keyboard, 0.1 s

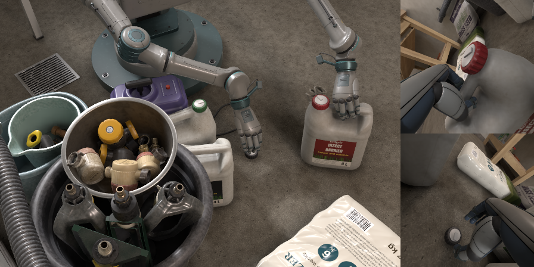R 101 1339 1067, -1 100 0, 40 0 -92, 57, tips 15 11 122, 21 83 123, 4 84 123, -12 85 119, -27 85 105. L 383 1190 1038, 28 92 -27, 38 15 91, 1, tips 21 -37 119, 20 -57 122, 8 -50 121, -12 -53 119, -27 -54 107. Camera 1410, -4 77 64, 100 5 0

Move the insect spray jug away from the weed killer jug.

L> d1 x1
